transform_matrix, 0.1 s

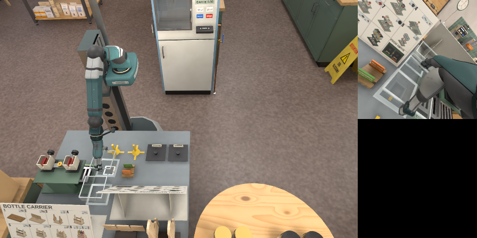R 26 -658 904, 0 0 -100, -8 -100 0, 96, tips 15 -18 119, 21 113 119, 4 112 122. Base. Camera 516 -1351 2067, -4 64 -76, 100 0 -5
matrix: 0.997 -0.078 0.003 0.026 -0.078 -0.997 0.000 -0.658 0.003 -0.001 -1.000 0.904; gripper: 0.096; thumb: 0.015 -0.018 0.119; index: 0.021 0.113 0.119; middle: 0.004 0.112 0.122
base: 0.000 0.000 0.000

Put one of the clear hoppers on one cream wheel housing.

matrix: 0.997 -0.077 0.004 0.026 -0.077 -0.997 0.000 -0.658 0.004 0.000 -1.000 0.923; thumb: 0.015 -0.004 0.123; index: 0.021 0.102 0.123; middle: 0.004 0.103 0.124
